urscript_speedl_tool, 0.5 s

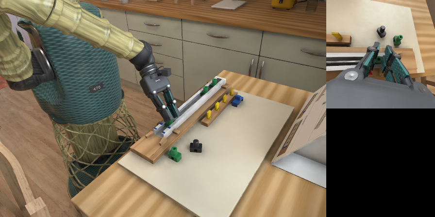R -15 491 638, 39 74 -55, -81 0 -58, 17. Base. Camera 587, -5 59 81, 100 8 0

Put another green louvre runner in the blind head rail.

speedl(in_tool([-0.033, -0.167, -0.030, 0.00, 0.01, 0.01]), a=5)
rq_move(239)
set_base([0.000, 0.000, 0.000])
